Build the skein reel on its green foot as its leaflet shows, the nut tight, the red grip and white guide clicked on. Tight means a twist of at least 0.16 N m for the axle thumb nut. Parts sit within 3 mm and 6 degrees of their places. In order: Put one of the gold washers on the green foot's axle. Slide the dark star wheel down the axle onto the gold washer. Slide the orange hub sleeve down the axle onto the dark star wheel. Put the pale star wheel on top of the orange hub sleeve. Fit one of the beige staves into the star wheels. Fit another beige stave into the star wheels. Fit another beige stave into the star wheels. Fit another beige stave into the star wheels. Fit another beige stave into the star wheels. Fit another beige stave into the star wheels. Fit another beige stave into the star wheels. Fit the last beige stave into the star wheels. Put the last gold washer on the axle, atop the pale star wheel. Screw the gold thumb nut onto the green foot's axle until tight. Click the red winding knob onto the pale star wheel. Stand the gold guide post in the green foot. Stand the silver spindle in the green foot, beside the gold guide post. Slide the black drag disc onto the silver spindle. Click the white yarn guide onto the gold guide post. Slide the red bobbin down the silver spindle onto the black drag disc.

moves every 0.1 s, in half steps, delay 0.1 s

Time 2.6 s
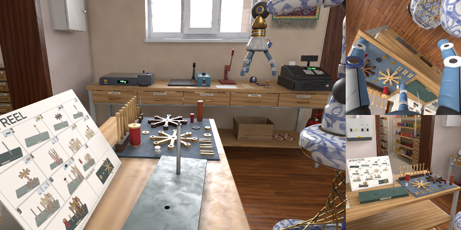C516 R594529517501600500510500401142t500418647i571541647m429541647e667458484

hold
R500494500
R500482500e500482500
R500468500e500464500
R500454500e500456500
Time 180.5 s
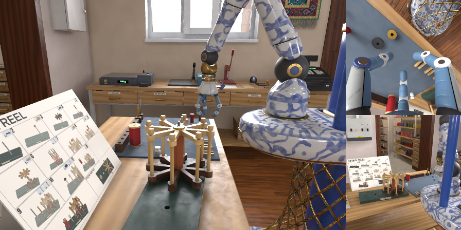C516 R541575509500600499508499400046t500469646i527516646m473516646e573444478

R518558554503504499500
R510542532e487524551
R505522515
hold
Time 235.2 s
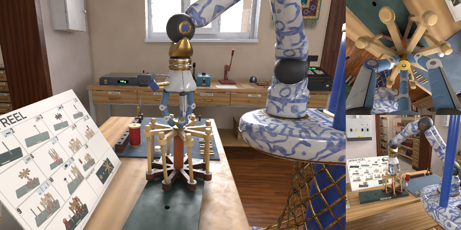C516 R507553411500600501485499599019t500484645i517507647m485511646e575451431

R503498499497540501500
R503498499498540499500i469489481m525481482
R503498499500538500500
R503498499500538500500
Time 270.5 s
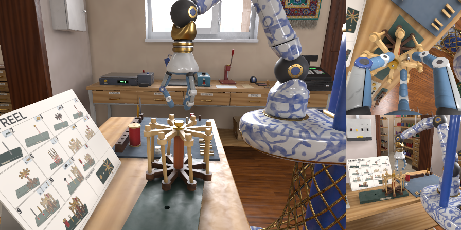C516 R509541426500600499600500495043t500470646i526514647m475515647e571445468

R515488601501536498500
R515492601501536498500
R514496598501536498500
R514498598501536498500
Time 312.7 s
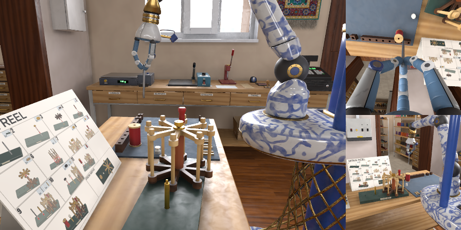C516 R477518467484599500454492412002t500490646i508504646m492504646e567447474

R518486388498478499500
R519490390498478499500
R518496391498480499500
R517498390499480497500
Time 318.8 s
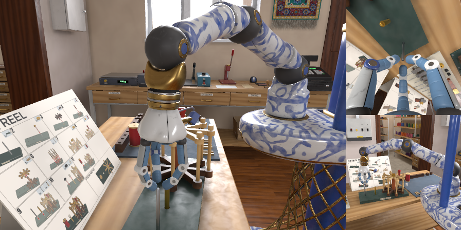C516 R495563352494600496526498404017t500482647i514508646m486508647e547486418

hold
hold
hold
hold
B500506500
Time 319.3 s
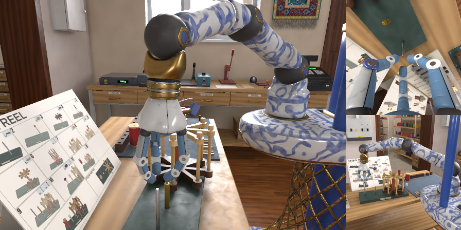C516 R495559352494600496526498404019t500482647i515509647m485508647e548486418

B499517500
B498526501
B498529501
B499527501
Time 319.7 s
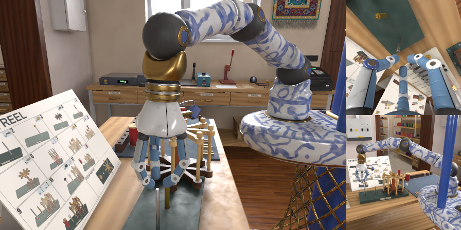C516 R495559345495600496527498404019t500482647i515509647m485508647e548486412

B499521501
B499512500
hold
hold
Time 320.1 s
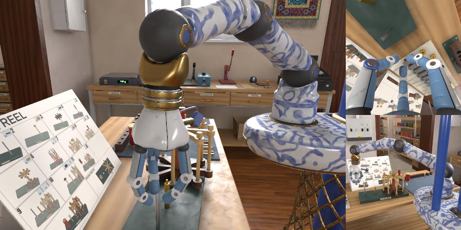C516 R495560336495600496527498404019t500482647i515509647m485509647e547486403

hold
hold
hold
hold
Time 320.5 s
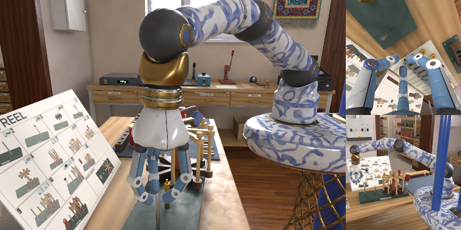C516 R495559336495600496527498404019t500482647i515509647m485509647e547486402

R504482517t500496500i504502500m496503500
R507466538500502500500t500491500i509505500m491505500
R511458566t500486500i513508500m487508500
R516460588501504498500t500488500i511507500m489507500
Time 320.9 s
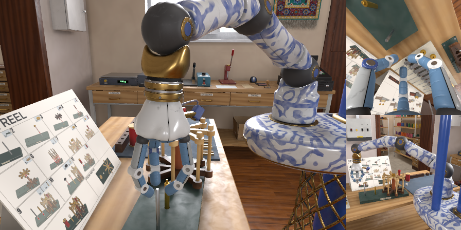C516 R496556340494600496526498403027t500478647i519510646m481511646e548480406

R518464600m493504500
R519468606501504498500
R521472607502504497500
R521472607502506497500
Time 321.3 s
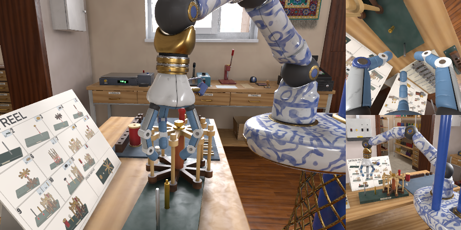C516 R500549360494600496523498403052t500466647i529517647m471517647e553462423

R519472606
R518472608502504497500
R518474608502504497500
R519474606502504497500
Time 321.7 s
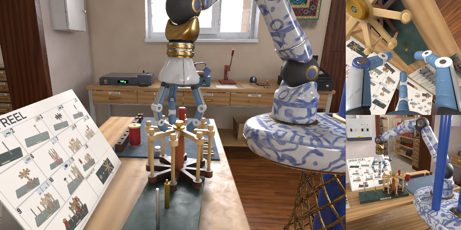C516 R504543383495600497520498402052t500466647i530517647m470517647e563450437

R519474606502504497500
R518474608502504497500
R520476609503504499500
R520476609503506499500
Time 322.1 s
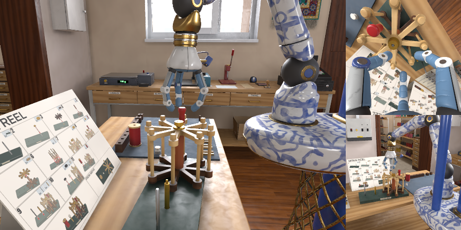C516 R508538406496600497517498401052t500466647i530517647m470517647e575443447

R520480609502506497500
R518488608502504497500
R518504608502504497500
R519520606
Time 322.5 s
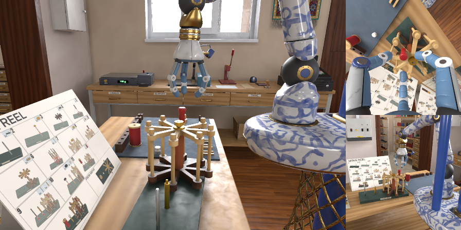C516 R513534430496600498513498401052t500466647i530517647m470517647e587438451

R517534605503504499500
R518544600503506499500
R518550596
R518554596503504499500
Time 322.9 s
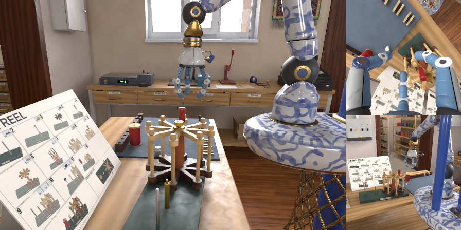C516 R517541452497600498510498400052t500466647i530517647m470517647e589438454

R516554595503504499500
R516556595503504499500
R517556593503504499500
R517556593503504499500
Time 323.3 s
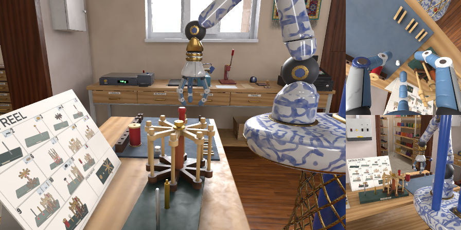C516 R521553472498600499507499400052t500466647i530517647m470517647e585440460

R516556595503504499500
R515556594503504499500
R517556593503504499500
R517556593503504499500
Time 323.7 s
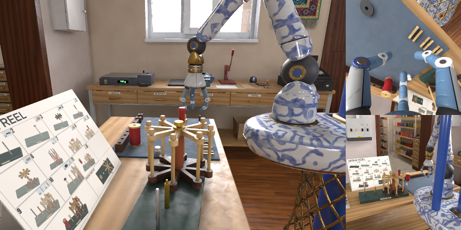C516 R525565493499600499504499400052t500466647i530517647m470517647e577444471

R517558593503504499500
R516558592502504501500
R514558591502504501500
R514558587503504499500
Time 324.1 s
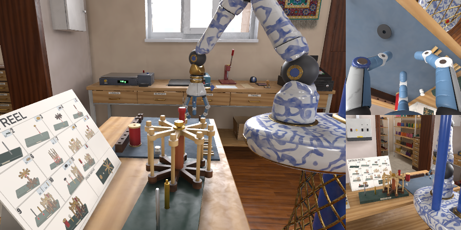C516 R529578512500600499501499400052t500466647i530517647m470517647e572452485

R512552564503504499500
R507540542
R503522521
hold
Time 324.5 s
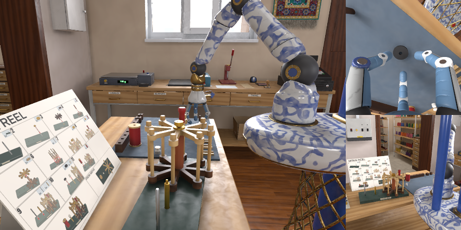C516 R532589527500600499499499400052t500466647i530517647m470517647e568461496

R498500499
hold
hold
hold
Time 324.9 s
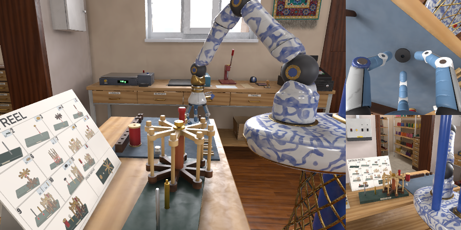C516 R532590527500600500499500400052t500466647i530517647m470517647e568461496

R500502500
R499506502
R499508502
R499508502
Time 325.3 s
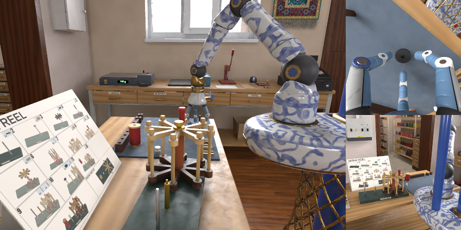C516 R532590528500600500499500400052t500466647i530517647m470517647e568462497

R500510500
R500510500
R500510500
R500510500
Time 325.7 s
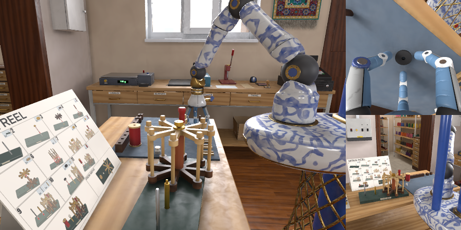C516 R531593528500600500499500400052t500466647i530517647m470517647e567463498

R500510500
R500510500
R500510500
R500510500
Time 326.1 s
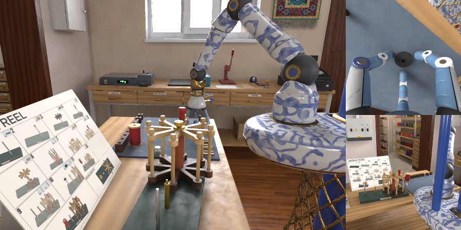C516 R531595528500600500499500400052t500466647i530517647m470517647e566465499

R500500500
hold
hold
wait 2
Ri501500501
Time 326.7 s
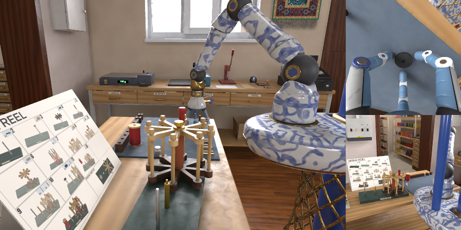C516 R531595528500600500499500400053t500466647i530517646m470517646e566465499

Rt500501500
R501500498t500506499i496497500m504498500
Rt500506500
Rt500505500i495497500m504498500
Rt500505500i496498500m504498500
Rt500505500i496498500m504498500
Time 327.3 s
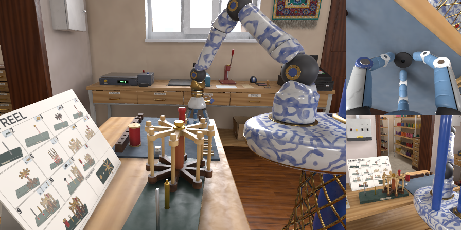C516 R531595528500600500499500400043t500471647i526515646m474515646e566465499

Rt500505500i496498500m504498500
Rt500505500i496498500m504498500
Rt500505500i496498500m504498500
Rt500500499i500499500m504498500
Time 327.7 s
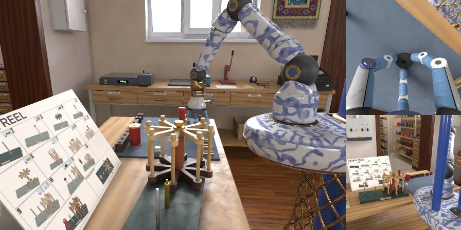C516 R532595528500600500499500400033t500477647i522513647m478513646e566465499

Rt500504498i495497498m504497498
Rt500506498i492495497m506496497
Rt500506498
hold
Rt500503499i494497498m506497498
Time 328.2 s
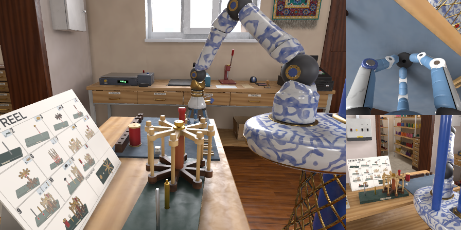C516 R531595528500600500499500400026t500481646i520512646m481510645e566465499

Rt500504499i493496498m507497498
Ri492496497m508496497
Rt500505498i491495496m509496496
Rt500506497i490494495m510495495
Rt500507497i489494495m511494495
Rt500508496i488493494m512494494
Rt500509496i487493494m513493494
Ri486492493m514493493
Rt500510495i484491492m515492492
Rt500511494i483491491m516491491
Rt500512494i482490491m517491491
Rt500513494i481490490m518490490
R497490493t500514493i480489489m519490489
R494472482
R491450461
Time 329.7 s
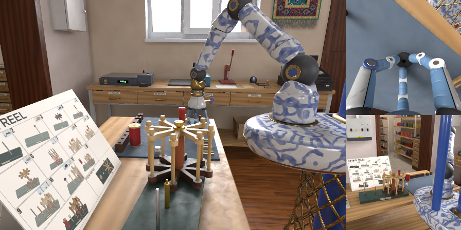C516 R531594527500600500499500400024t500483645i519511646m481510646e566464498

R487436438
R483434421
R479436416
R478438414
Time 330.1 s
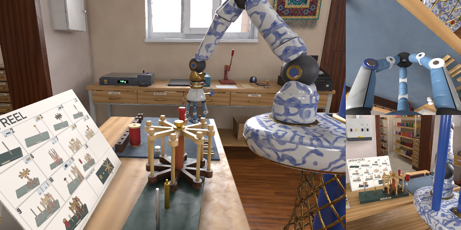C516 R529582515500600501499501400024t500483645i519510646m481510646e569454487

R478440411
R479440409
R479440412
R479438412497500501500
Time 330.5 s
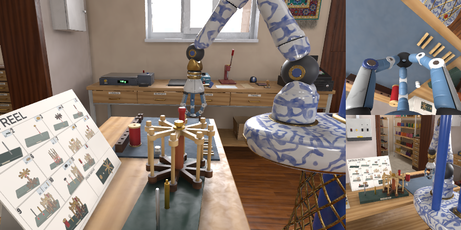C516 R524569496500600501499501400024t500483645i519510646m482510646e574446473

R481438410
R479440409
R478440411
R479440412
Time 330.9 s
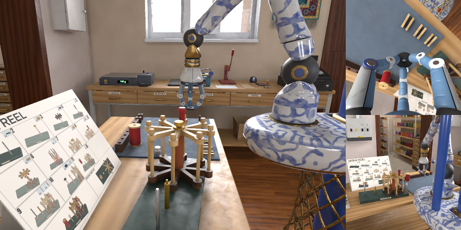C516 R520557480499600501499501400024t500483645i519510646m482510645e581441462

R479442409
R478448406
R478454404
R477462401
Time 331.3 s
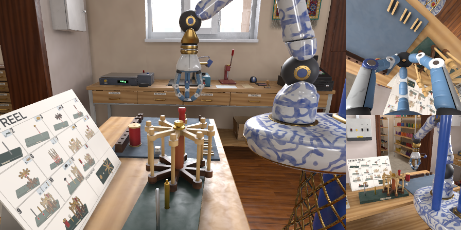C516 R515543458499600501499501400024t500483645i519510646m482511645e585439456

R476468398497498501500
R477476396
R477484396
R476492395
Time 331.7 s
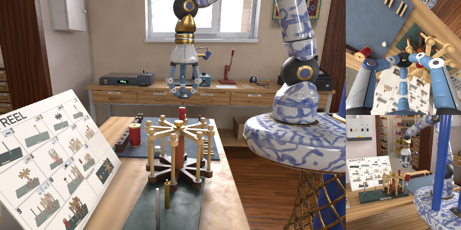C516 R510536436499600501499501400024t500483645i519510646m482511645e583440452

R476498395
R477500394
R478500395
R478500395497500501500
